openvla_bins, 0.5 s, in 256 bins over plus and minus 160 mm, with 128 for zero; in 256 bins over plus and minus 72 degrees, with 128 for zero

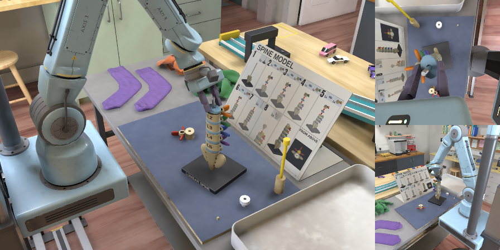R 59 -51 1105, 36 91 18, -73 40 -55, 33. Base. Camera 871, -2 -82 -58

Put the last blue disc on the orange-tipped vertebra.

128 130 130 128 128 128 180 128 128 128
